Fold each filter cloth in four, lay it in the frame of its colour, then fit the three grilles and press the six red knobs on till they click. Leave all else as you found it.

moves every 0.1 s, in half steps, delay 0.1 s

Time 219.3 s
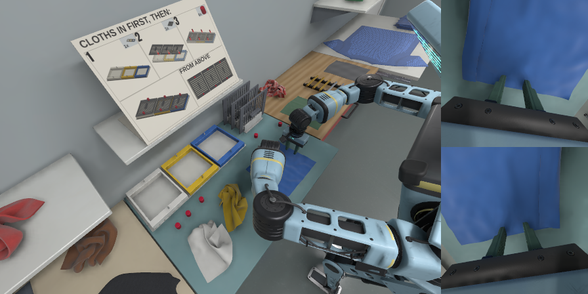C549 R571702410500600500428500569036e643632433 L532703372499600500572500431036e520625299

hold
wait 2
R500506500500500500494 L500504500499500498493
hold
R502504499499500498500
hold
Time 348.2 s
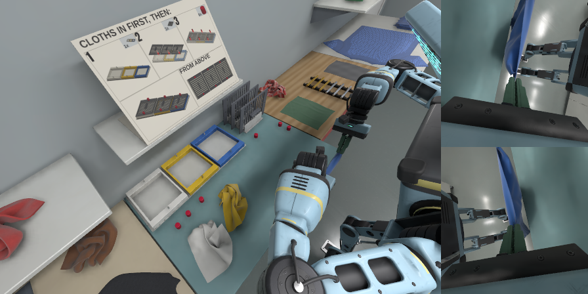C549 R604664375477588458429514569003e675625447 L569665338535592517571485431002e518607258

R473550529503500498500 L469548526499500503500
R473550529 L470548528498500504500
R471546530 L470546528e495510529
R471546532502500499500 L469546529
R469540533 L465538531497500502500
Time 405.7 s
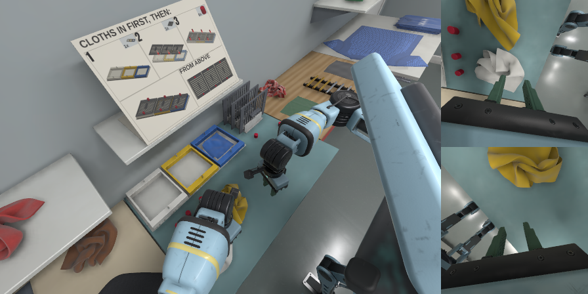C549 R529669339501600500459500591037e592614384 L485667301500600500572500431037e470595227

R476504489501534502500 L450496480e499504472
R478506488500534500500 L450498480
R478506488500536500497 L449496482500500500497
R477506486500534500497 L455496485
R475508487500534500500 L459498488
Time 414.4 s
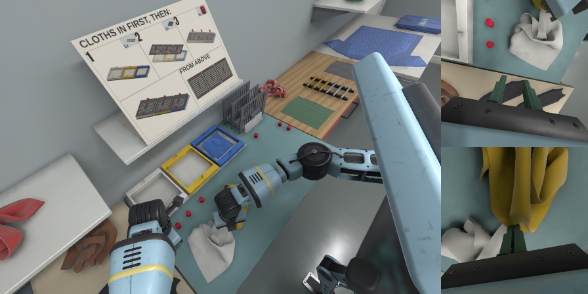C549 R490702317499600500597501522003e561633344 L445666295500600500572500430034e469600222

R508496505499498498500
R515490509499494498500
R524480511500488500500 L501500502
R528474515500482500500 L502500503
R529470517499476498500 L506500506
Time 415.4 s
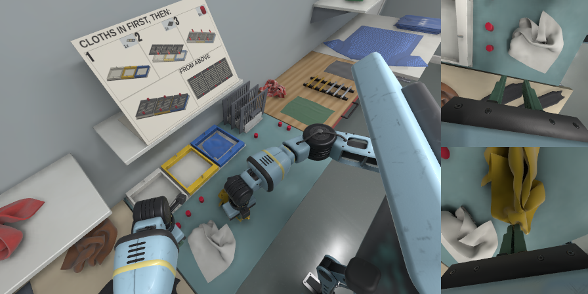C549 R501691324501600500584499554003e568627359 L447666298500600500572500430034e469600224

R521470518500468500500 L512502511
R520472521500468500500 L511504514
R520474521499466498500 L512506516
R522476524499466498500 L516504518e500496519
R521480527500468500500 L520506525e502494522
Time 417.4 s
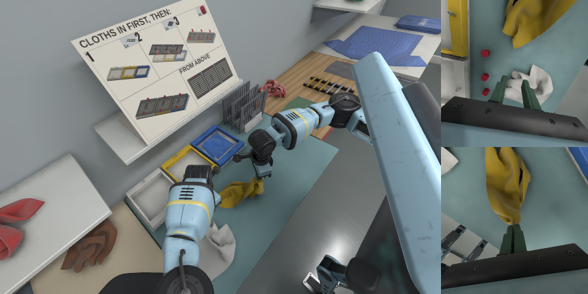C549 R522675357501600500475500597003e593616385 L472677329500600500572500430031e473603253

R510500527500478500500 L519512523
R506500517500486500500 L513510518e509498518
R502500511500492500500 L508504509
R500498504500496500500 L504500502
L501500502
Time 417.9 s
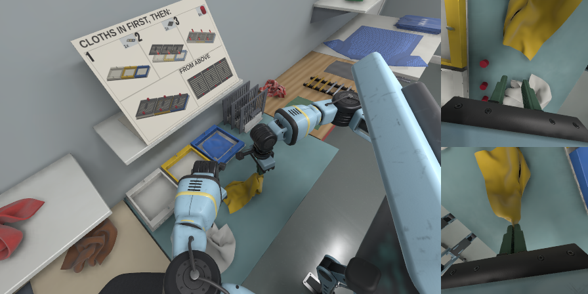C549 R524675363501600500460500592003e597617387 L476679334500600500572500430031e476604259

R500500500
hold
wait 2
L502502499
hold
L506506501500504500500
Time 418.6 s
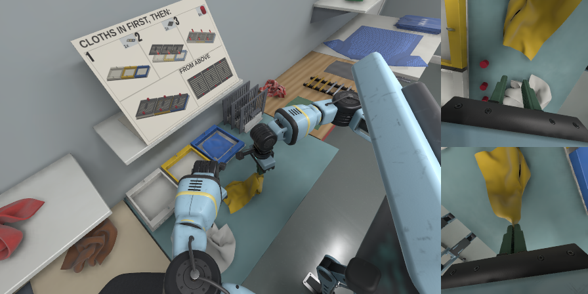C549 R524675363501600500460500592003e597617387 L477679334500600500572500430031e476604259

L514512503500506500500
L522520505500510500500
L528526506500514500497
L533530508500516500500
L536532508500516500500
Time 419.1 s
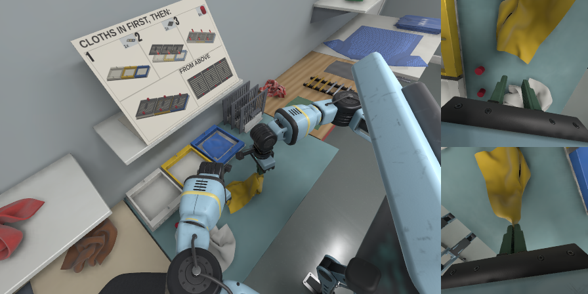C549 R524675363501600500460500592003e597617387 L481684335500600500566500425028e476606261

L536532508500516500500
L535532507500516500500
L530532507500514500500
L523530507501510502500
L514528503501506502500e506510513
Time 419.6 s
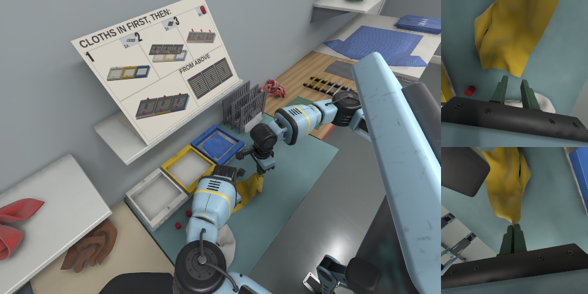C549 R524675363501600500460500592003e597617387 L491692337500600500554500416028e478610265

L508526502500504500500e504508507
L503524501e503510505
L500520500
L500516500
L500512500
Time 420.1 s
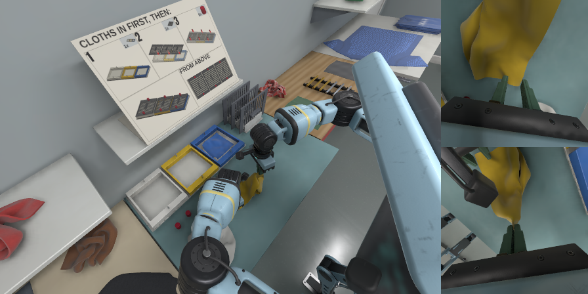C549 R524675363501600500460500592003e597617387 L493699337500600500552500414028e479613267

L500506500
L500502500
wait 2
L500502500
L500504500
L500504500
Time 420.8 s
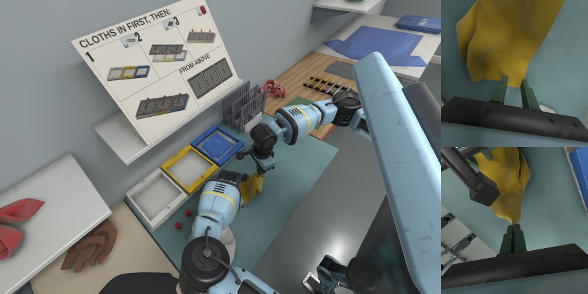C549 R524675363501600500460500592003e597617387 L493701337500600500552500414028e479615268

L500504500
L500504500
L500506500
L500506500
L500506500
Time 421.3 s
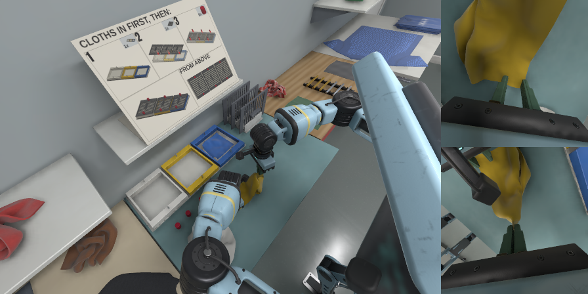C549 R524675363501600500460500592003e597617387 L493702337500600500552500414028e480615268

L500504500
L500504500
L500504500
L500506500
hold
hold
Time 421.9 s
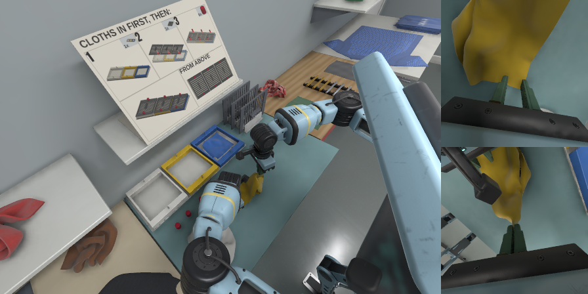C549 R524675363501600500460500592003e597617387 L493703338500600500552501414028e480616268

L500506500500500500495
hold
L499504498
hold
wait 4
L500504500499500498495
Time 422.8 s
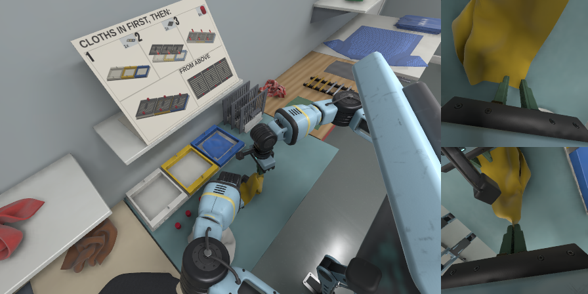C549 R524675363501600500460500592003e597617387 L493703338500600501552501414023e479616268

hold
hold
hold
L501506497500500500495
hold
L501504497
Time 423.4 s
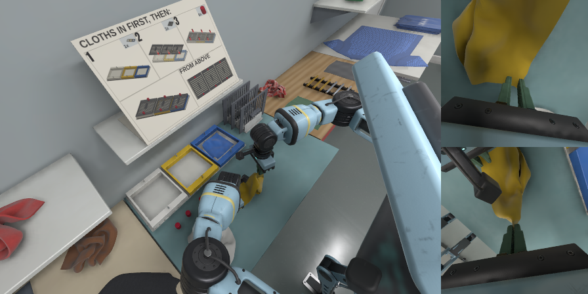C549 R524675363501600500460500592003e597617387 L493703338500600501552501414014e479616268

hold
L500504500498500501496
hold
L500504500500500500497
hold
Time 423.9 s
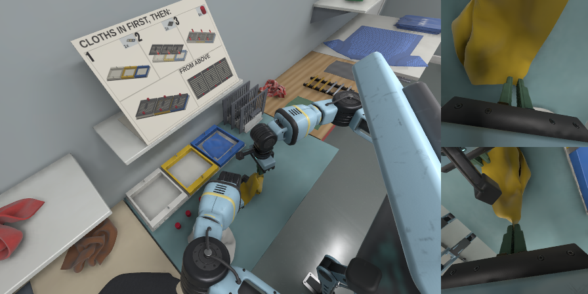C549 R524675363501600500460500592003e597617387 L493703338499600500552501414005e480616268

hold
hold
L499506498499500498495
hold
L499504498
hold
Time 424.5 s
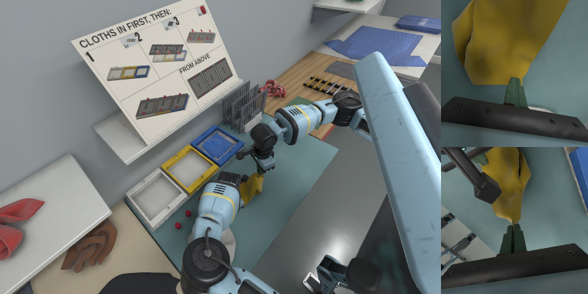C549 R524675363501600500460500592003e597617387 L493703338500600500552500414000e479616268

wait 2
L500502500
hold
L499500498
L499494498498500501514
L500488500499500503508
L502484503501500502528
L504486502
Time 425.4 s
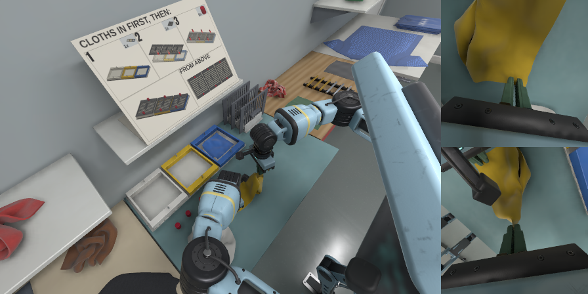C549 R524675363501600500460500592003e597617387 L493702338499600500551500414006e480615268

L504488502500500500526
L502490503
L502494503
L501496502
hold
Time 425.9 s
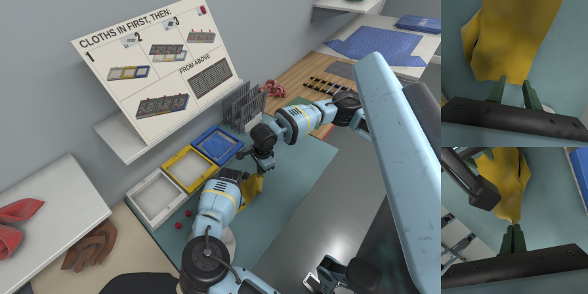C549 R524675363501600500460500592003e597617387 L494699338499600500552500414036e480614268

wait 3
L502502499
L502504499
L500506500
L501508502499500498500
L503510501
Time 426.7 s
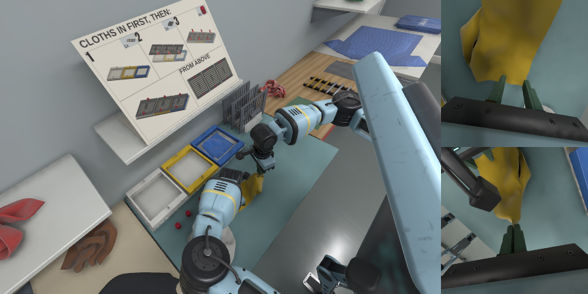C549 R524675363501600500460500592003e597617387 L494699338499600500552500414036e480614268

L503508501
L501506502
L500504500
hold
L500502500
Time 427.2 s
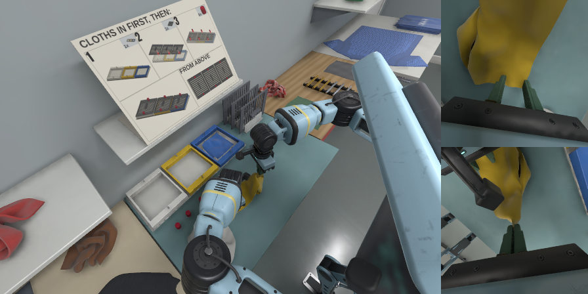C549 R524675363501600500460500592003e597617387 L494701338500600500552500414036e480616269

hold
hold
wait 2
L500502500
L500506500
L500508500
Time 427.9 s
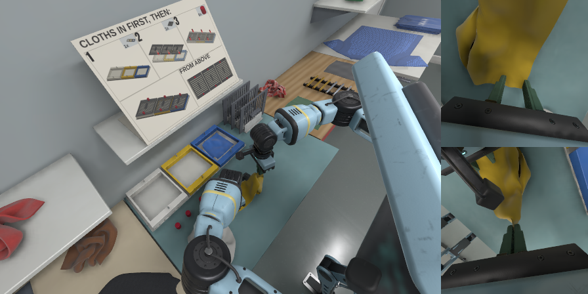C549 R524675363501600500460500592003e597617387 L494702339500600500552500414036e480616269

L500506500
L500504500
L500506500
L500506500
L500506500
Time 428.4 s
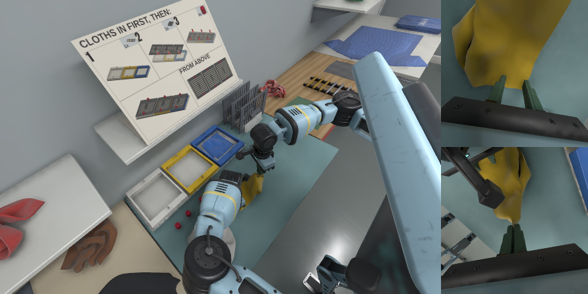C549 R524675363501600500460500592003e597617387 L494703339500600500552500414035e480617269

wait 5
L500506500499500498494
hold
hold
hold
L501506497500500500494
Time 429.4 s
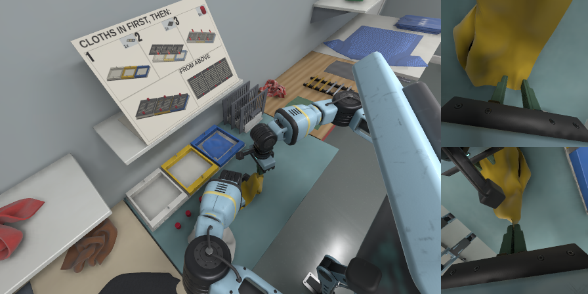C549 R524675363501600500460500592003e597617387 L494703339500600500552500414029e480617269

hold
hold
hold
L501504497499500498494
L501506497
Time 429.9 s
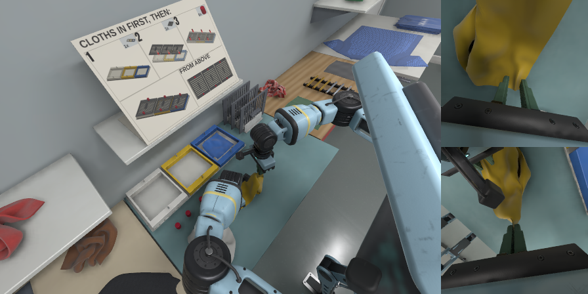C549 R524675363501600500460500592003e597617387 L494703339500600500552500414018e480617269

hold
hold
L500506500500500500494
hold
L501506497
hold
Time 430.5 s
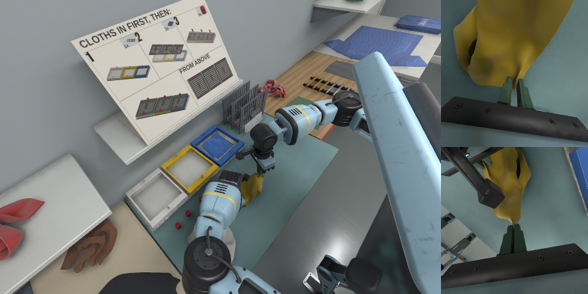C549 R524675363501600500460500592003e597617387 L494703339500600501552501414012e480617269

L501506497497500499496
hold
L500506500
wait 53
L500502500
hold
L500502500500500500495
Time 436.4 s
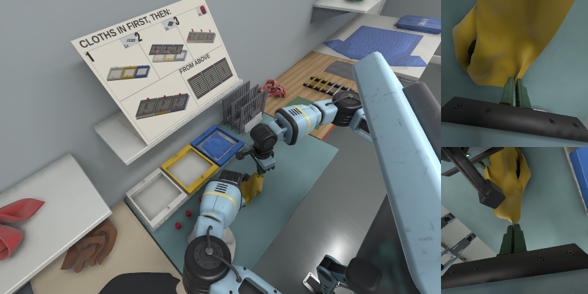C549 R524675363501600500460500592003e597617387 L494703339500600500552499414006e480617269

hold
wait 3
R500500500
R500500500500498500500 L499498498
R501498502 L499490498
R503494501500496500500 L500480500500498500500
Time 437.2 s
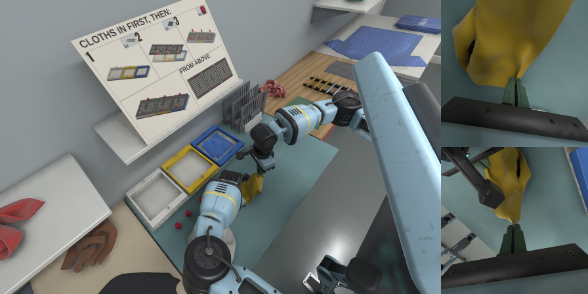C549 R524675363501600500459500591003e597617387 L494703338500600500552500414002e480617269

R506490501498492501500 L501466497500496500500
R507488503498490501500 L501454497500494500500
R507486503500490500500 L501448497500492500500
R508486502500488500500 L500446496500494500500e496468490
R510484501501488502500 L501446494502494499500e496462486
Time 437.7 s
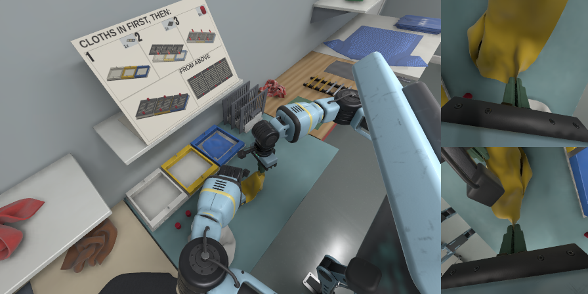C549 R525672363500600500452500588003e599615388 L494692338500600500556500417002e479610266

R510480501499490503500 L504444495502494499500
R511476498498490501500 L506446491499494498500
R513470499498490501500 L510446489501494497500
R515468498498492501500 L511448488501494497500
R516466495497492502500 L513446487501494497500
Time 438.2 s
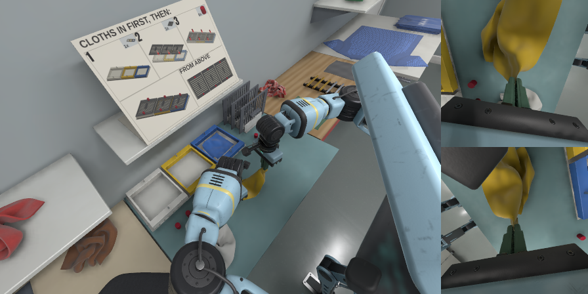C549 R529665363498600499444500583003e603612390 L496677336501600501560500420002e477602261

R516466495497492502500 L513448487501494497500e498470482
R515466498499492503500 L513448487503494498500e499466479
R517466497499492503500 L513448487502494496500
R516464495497492502500 L513448487501494497500
R516468495497492502500 L515450486501494497500
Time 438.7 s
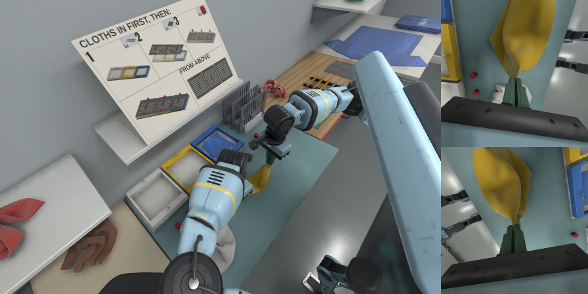C549 R533656362496600497438500579003e606609391 L499663332504600504564501423002e477595257

R517466494498492501500 L515448486503494498500
R520464490498492501500 L517452482501494497500
R522466486498492501500e518480503 L521456480501496497500e506472482
R525466484498494501500 L525458475502496499500
R528464480498496501500 L527460471
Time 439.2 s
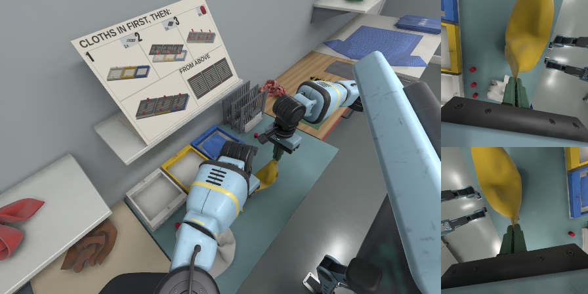C549 R538647360495600495433500574003e611605392 L504650328506600505568500427002e477588251

R528464478498496501500 L529462470501498497500
R527466476498496501500 L529464470501496497500
R527466476498496501500 L529464470
R528466478498496501500 L529464470502498499500
R528468478498496501500 L527466471501498497500
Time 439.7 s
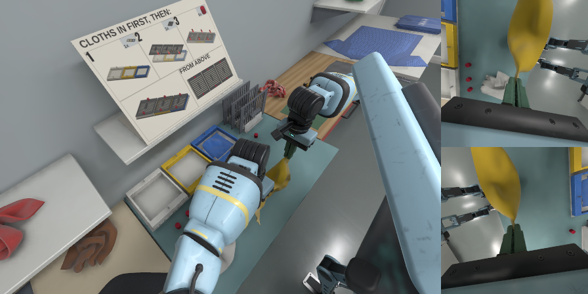C549 R545637354493600494430500571003e615601393 L511639320506600507570500429002e477582245

R525470480 L524468474499498498500e507476481
R518476484498498501500 L518476479500498500500
R514484489 L515482486
R508492495 L509492492499498498500
L503496498
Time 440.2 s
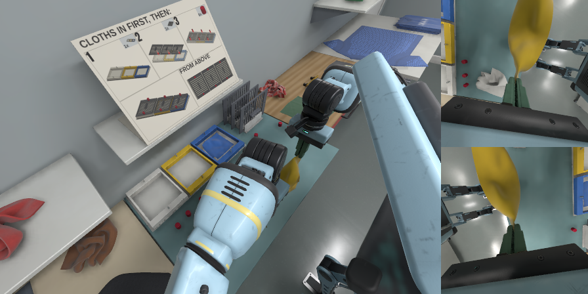C549 R552630349492599492428500570003e618597393 L517632314507599508571500430002e479578240

hold
hold
hold
hold
hold
